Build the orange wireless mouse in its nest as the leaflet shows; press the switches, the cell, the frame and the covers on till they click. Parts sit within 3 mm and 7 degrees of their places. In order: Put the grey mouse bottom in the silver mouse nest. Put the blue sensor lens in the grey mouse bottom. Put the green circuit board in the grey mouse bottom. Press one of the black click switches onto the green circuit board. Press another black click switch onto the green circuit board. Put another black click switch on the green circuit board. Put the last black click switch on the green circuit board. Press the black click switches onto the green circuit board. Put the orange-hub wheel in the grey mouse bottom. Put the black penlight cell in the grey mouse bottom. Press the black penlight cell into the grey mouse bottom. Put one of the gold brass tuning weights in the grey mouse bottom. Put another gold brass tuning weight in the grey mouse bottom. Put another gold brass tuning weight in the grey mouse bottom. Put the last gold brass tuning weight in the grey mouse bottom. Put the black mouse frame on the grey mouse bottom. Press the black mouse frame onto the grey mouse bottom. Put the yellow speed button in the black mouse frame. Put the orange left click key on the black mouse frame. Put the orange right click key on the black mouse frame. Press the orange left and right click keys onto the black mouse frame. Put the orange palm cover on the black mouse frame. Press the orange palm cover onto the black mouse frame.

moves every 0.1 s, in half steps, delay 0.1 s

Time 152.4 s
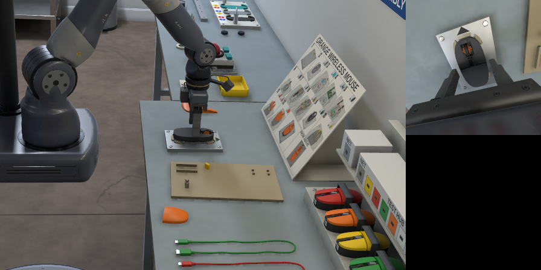C528 R512715658500600500512500401060e469588637

R498498498
hold
hold
R500500498
R500506498
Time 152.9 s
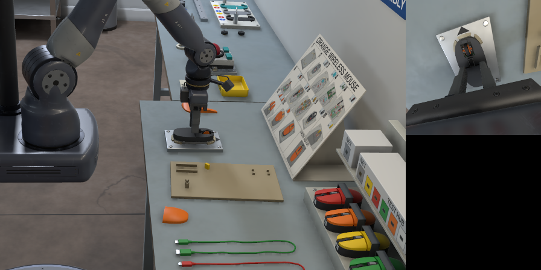C528 R512715658500600500512500401028e469588637

R498510498
R498508498
hold
hold
R498510500
R498518500
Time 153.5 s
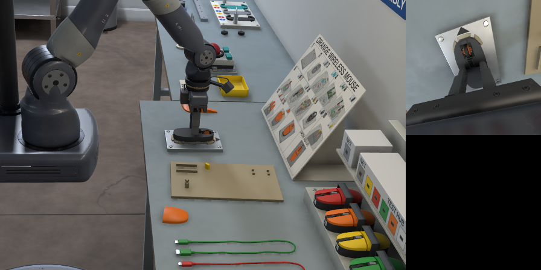C528 R512716658500600500512500401028e470589637

R498526498
R498532498
hold
R498528498
R498516498
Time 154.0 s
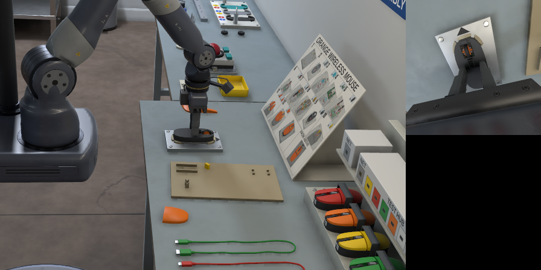C528 R512717658501600500512500401028e470589637

R498502498
R498500498
hold
hold
R498490498500502500488
R498480496500504500500
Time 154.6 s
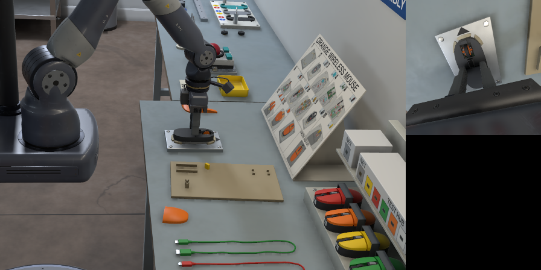C528 R512716658500600500512500401026e469588637

R504470482500514500500
R510466466500524500500
R514468446500538500500
R518474430500548500500
R522480418500556500500
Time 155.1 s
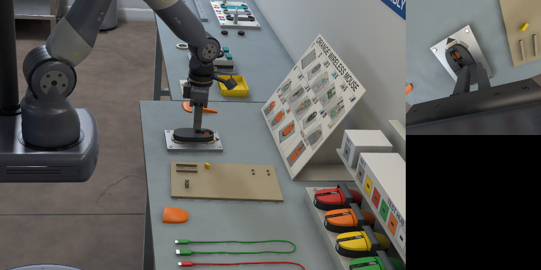C528 R515708647500600500484500401016e466584629

R524486414500560500500
R524492414498560500500
R522498418498556500500
R518506426500548500500
R516514438500538500500
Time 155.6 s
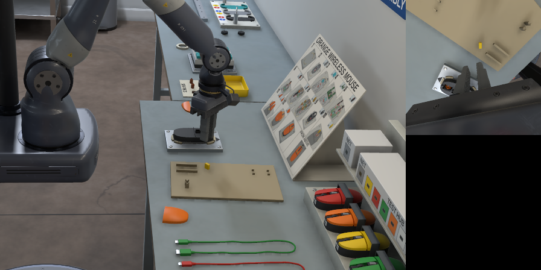C528 R521706627500600500440500420016e467584620

R510520460498526500500
R504522480498516500500
R500514492
R500504498
hold
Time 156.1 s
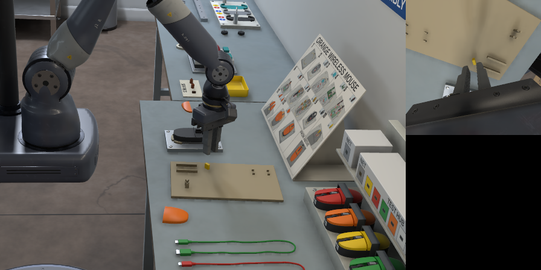C528 R523711620500600500426500432016e472586616

hold
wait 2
R494514502500502500500
R492528504500504500500
R494534502
R496532500
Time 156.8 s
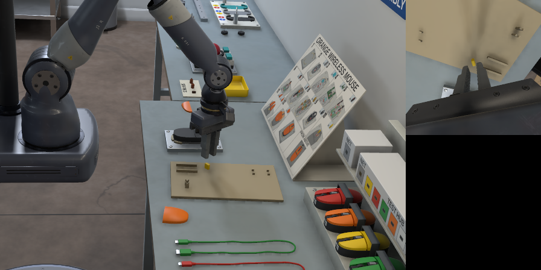C528 R522715620499600500425499433016e474588617

R498526498
R498520498
R500514500
R498510500
hold
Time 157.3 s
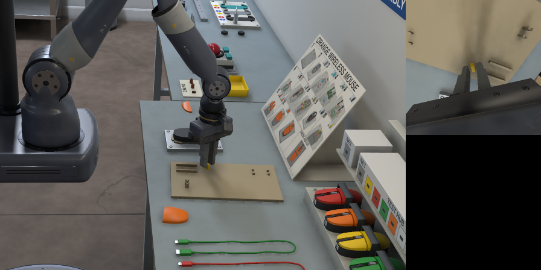C528 R522721620499600500425499433016e478591617

hold
hold
R500498500500500498484
hold
hold
hold
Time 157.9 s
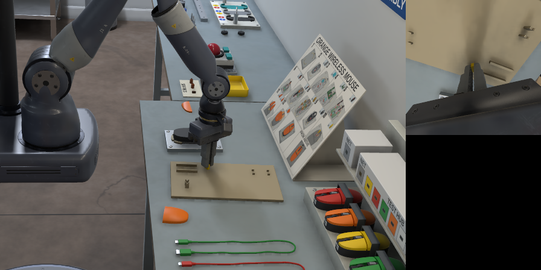C528 R522721620500600500425500433006e478591617

R498494498
R498486498
R498476502500496500500
R498466510502488498500
R496462526502478496500
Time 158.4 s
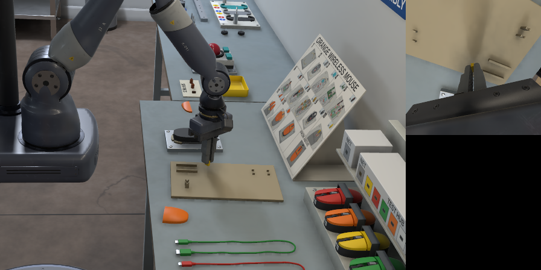C528 R522718621501600500427500432006e476590617

R492464544502466496500
R488470560502456494500
R488474568504452492500
R488478572506448492500
R486484572506446494500
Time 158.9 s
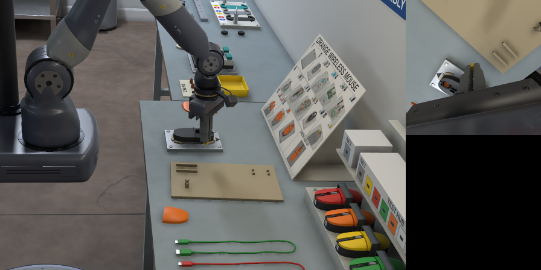C528 R519709637506600504462506408006e466584623

R486488570508448494500
R486492570508452494500
R486498566508458496500
R488506556506464496500
R492514540504474498500
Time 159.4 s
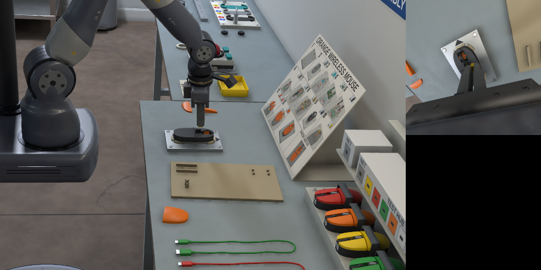C528 R515708655508599513504513401006e464583630

R494520520504484498500
R498518506502490500500
hold
R498502498500500500500
hold
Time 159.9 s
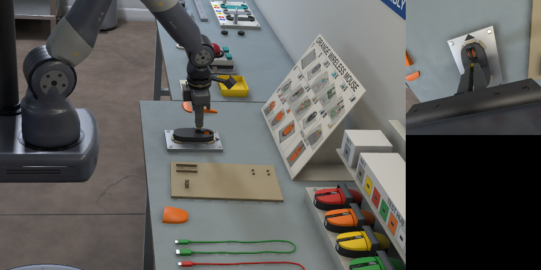C528 R515711658507599515513514402006e466585631

hold
R500504500
R500510500
R500510500
R498504498
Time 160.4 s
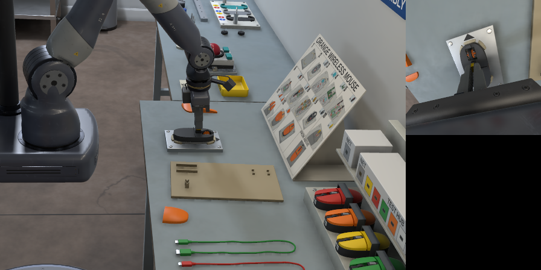C528 R515713659507599515512514402006e467586632

R496502494
R494502492
hold
R496502496
R498504498490500506500
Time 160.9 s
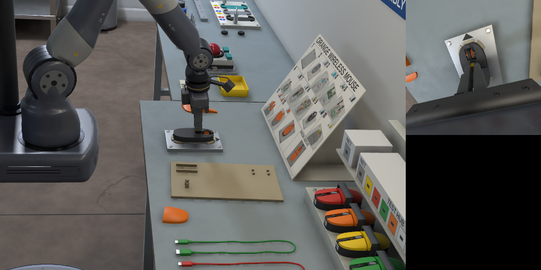C528 R515713658507599515513514402006e467586632

R498504500480500510500
R500504502480500510500
R500502502484500508500
R500500502490500504500
hold
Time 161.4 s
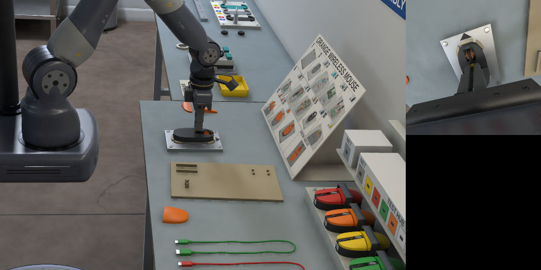C528 R515714659500600500512500401006e470589636

hold
hold
R500504498
R500506498
hold
R498502498500500500510
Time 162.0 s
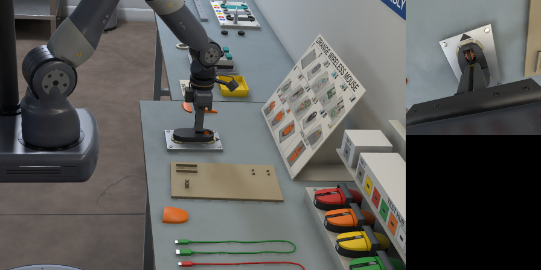C528 R515715659500600500512500401006e470589637

R498502498500500500506
hold
hold
R500496500500500500540
R500488500500500500540
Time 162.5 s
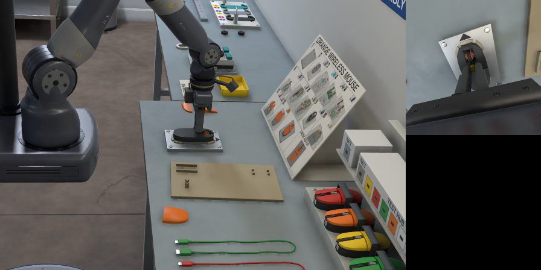C528 R515715659500600500512500401012e470589637

R500478502500496500540
R502470514500484500540
R504466532500472500534
R508470556500456500500
R512478578500440500500
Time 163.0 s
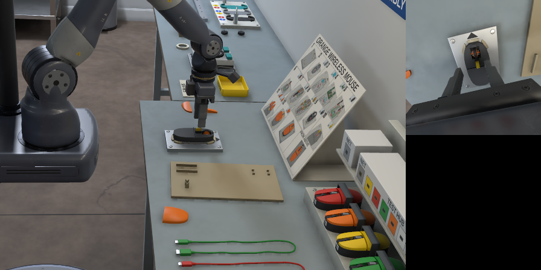C528 R516709664500600500527500404055e467587639

R516486594502426500500
R516492600502420500500
R516500604500416500500
R514506602500416500500
R514512598500420500500
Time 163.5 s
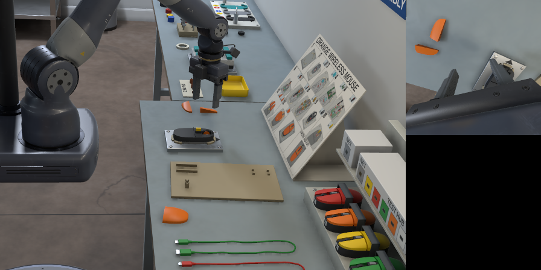C528 R520706690500600500584500446066e470595652

R514516592502426500500
R512524576502440500500
R510528558500454500500
R504528534500468500500
R502524514502482500500
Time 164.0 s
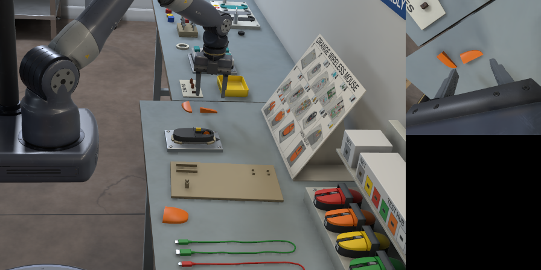C528 R523712711500600499600500497066e473606663

R500514502502492500500
hold
hold
hold
R494510496
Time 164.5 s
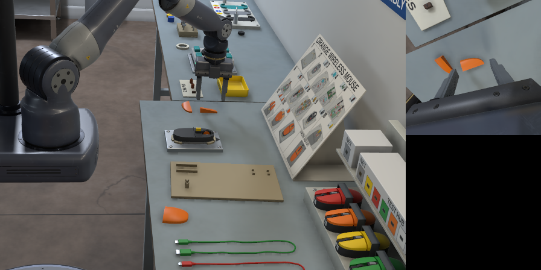C528 R523715713500600500600500506066e474609665

R492524492500498500500
R494530492
R498528496
R498522498
R498518498
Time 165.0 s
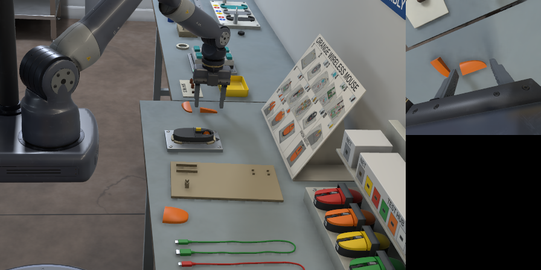C528 R523723712500600500600500507066e476612666

R498512498
R498508498
hold
hold
hold
R500498498500500500481
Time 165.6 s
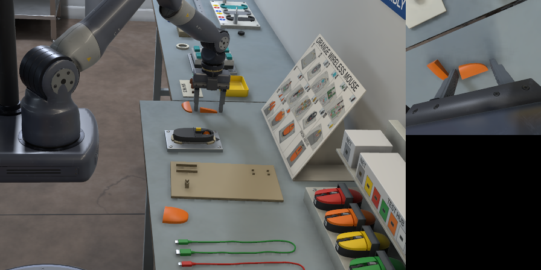C528 R523725712500600500600500507066e476613667

hold
hold
hold
R498498498502500500492
hold
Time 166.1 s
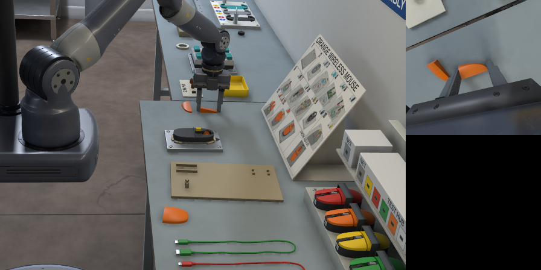C528 R523725712500600500600500507052e477613667

R498494498
R498486498
R498474494
R498464484
R498460464
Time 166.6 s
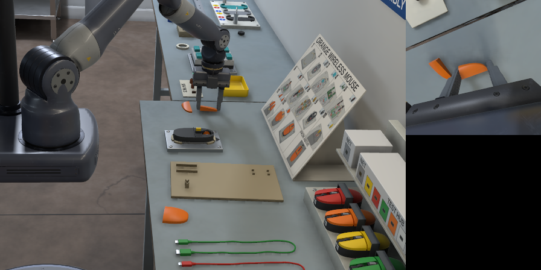C528 R522721711500600500600500507052e475609664

R496462442500498500500
R494462424
R492464410498498500500
R492468402500496500500
R490474400500496500500
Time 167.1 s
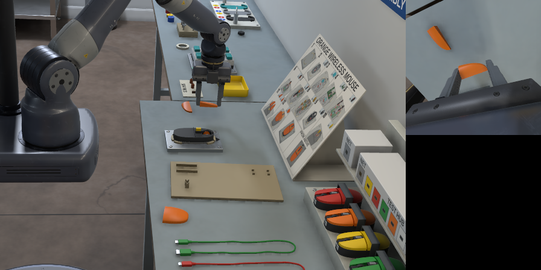C528 R521712692500600500600500509052e472596651

R490480402
R490486406498498500500
R492494416500496500500
R494504430
R496514450
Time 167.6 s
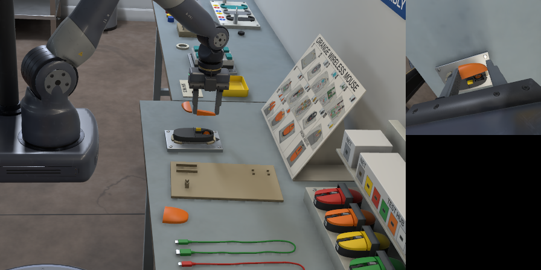C528 R519708670500600501599500511052e469589640

R498520474
R498518490
hold
hold
hold
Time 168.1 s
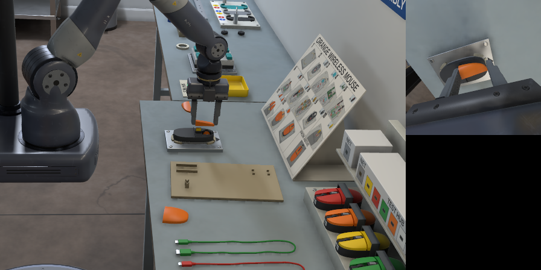C528 R519712663500600501599500512052e471590638

R498504500
R498512502500498500500
R498516500
R500516500
R500512498
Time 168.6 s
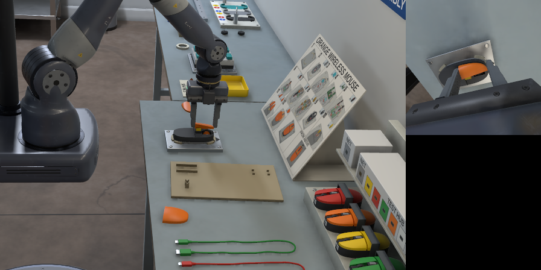C528 R519715663500600500599500513052e472591639

R498508498
R498504498
hold
hold
R498500500500500500510
R498500500500500500508
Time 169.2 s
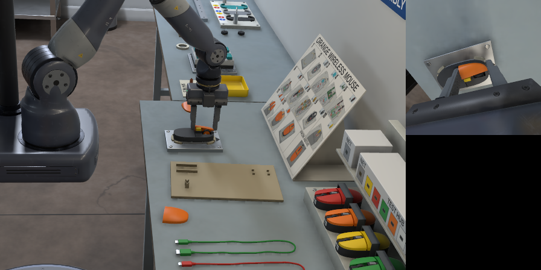C528 R519717663500600500599500513052e473592640

hold
R500500498
R500494498
R500484498
R498472502500506498514
